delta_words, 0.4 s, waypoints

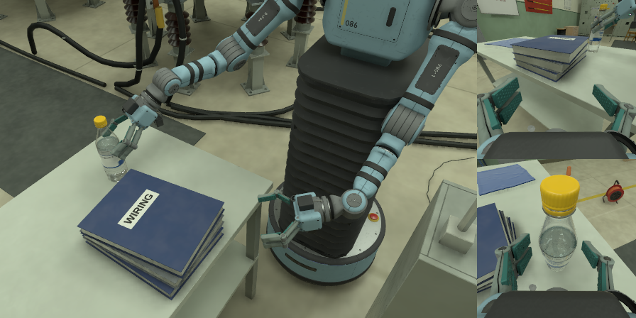R -355 679 770, -67 58 -46, -57 0 82, 90. L 53 745 556, -98 21 -4, -4 0 100, 120. Camera 804, 0 69 72, 100 0 0

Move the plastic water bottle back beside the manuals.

R right 52 up 46 away 38 ccw 1 open 14 L right 0 tipaway 0
